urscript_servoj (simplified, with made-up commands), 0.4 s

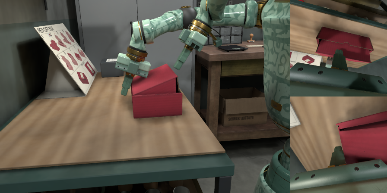R joints 101 16 -98 72 99 -85 -7, 656 -84 910, 36 -1 -93, -93 -1 -36, 0. L joints 134 -6 -114 103 108 -79 132, 471 -72 993, 53 0 -85, 0 100 0, 0. Torso joints 264. Base. Camera 628 738 1163, -5 -95 -32, -100 7 -4
right: servoj([1.7612, 0.2825, -1.7057, 1.2479, 1.7290, -1.4840, -0.1172])
right: rq_move(255)
left: servoj([2.3426, -0.0997, -1.9883, 1.8035, 1.8846, -1.3711, 2.3042])
left: rq_move(255)
set_torso([0.264])
set_base([0.000, 0.000, 0.0000])

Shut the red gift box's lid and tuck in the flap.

right: servoj([1.7526, 0.2870, -1.7127, 1.2611, 1.6961, -1.4639, -0.1088])
left: servoj([2.2737, 0.0693, -1.9239, 1.6832, 2.1219, -1.4486, 1.9861])
set_base([0.000, 0.000, -0.0003])
